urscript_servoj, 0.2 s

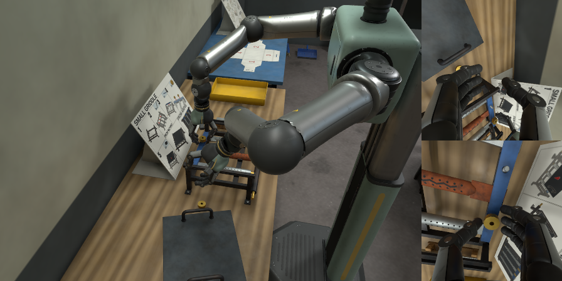R joints 82 10 -103 71 -74 -3 133, 568 -42 113, 0 -1 -100, 95 32 0, 34, tips 0 -27 145, 23 24 146, 0 25 147, -23 24 146. L joints 97 59 -122 131 -46 -48 -44, 515 251 195, 62 0 -79, 78 -18 61, 36, tips 0 28 145, 23 -25 147, 0 -26 147, -23 -26 147. Torso joints 823. Base. Camera 286 985 933, 18 -76 -62, -97 -23 -1
servoj([1.4383, 0.1772, -1.8010, 1.2432, -1.2923, -0.0525, 2.3253]) # right
rq_move(187) # right
set_thumb([0.000, -0.027, 0.145]) # right
set_index([0.023, 0.024, 0.146]) # right
set_middle([0.000, 0.025, 0.147]) # right
set_ring([-0.023, 0.024, 0.146]) # right
servoj([1.6853, 1.0293, -2.1333, 2.2780, -0.8086, -0.8447, -0.7660]) # left
rq_move(182) # left
set_thumb([0.000, 0.028, 0.145]) # left
set_index([0.023, -0.025, 0.147]) # left
set_middle([0.000, -0.026, 0.147]) # left
set_ring([-0.023, -0.026, 0.147]) # left
set_torso([0.823])
set_base([0.000, 0.000, 0.0000])

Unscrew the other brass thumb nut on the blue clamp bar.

servoj([1.4349, 0.1776, -1.7941, 1.2383, -1.2996, -0.0544, 2.5466]) # right
set_middle([0.000, 0.024, 0.147]) # right
servoj([1.6856, 1.0289, -2.1331, 2.2784, -0.8097, -0.8449, -0.7651]) # left
rq_move(181) # left
set_thumb([0.000, 0.029, 0.145]) # left
set_ring([-0.023, -0.025, 0.147]) # left
